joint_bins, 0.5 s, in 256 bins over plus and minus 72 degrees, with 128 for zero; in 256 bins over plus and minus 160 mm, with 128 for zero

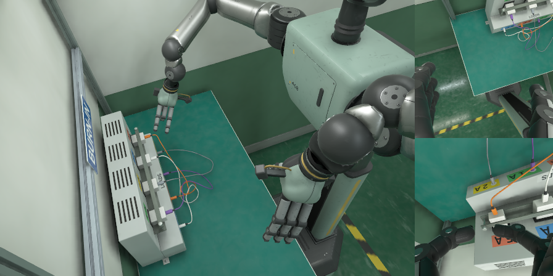R joints 94 71 -105 116 -67 -25 59, 526 -393 262, 39 -12 -91, 30 95 0, 22, tips 0 -21 128, 23 100 131, 0 19 130, -23 96 135. L joints 10 120 30 141 -65 36 -127, 376 268 547, 32 -17 -93, -36 -93 5, 126, tips 0 76 145, 23 -74 147, 0 -74 147, -23 -74 147. Torso joints 888. Base. Camera 555 506 1110, -15 -63 -76, -94 34 -10

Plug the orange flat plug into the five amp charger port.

129 131 129 133 127 125 132 46 128 128 128 128 128 128 128 128 128 128 131 125 129 128 128 129 128 128 128 255 128 128 128 128 128 128 128 128 128 128 128 128 128 128 128 128
